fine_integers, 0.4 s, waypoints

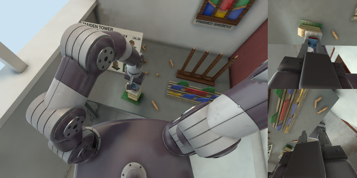R 174 -431 224, 1 -1 -100, -91 -42 0, 43. L 362 -30 158, 0 0 -100, -49 -87 0, 31. Base. Camera 5 -5 784, 47 -3 -88, -6 -100 0
17436,-43110,22387,26415,-16944,195,4279,36162,-2968,15802,30348,-7959,-36,3078,0,0,0

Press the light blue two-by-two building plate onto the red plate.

17399,-43115,22392,26415,-16943,194,4278,36125,-2976,14898,30348,-7972,-22,2,2,-2,-1
